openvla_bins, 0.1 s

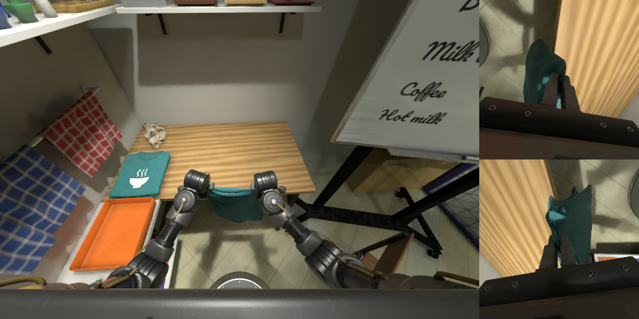R 93 150 783, 0 33 94, 1 94 -33, 7. L -156 148 784, 0 33 94, 0 -94 33, 8. Base. Head 0 49. Camera 829, 0 -66 -75

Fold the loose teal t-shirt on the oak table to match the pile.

128 128 128 128 128 128 10 128 128 128 128 128 128 17 140 128 129 128 128
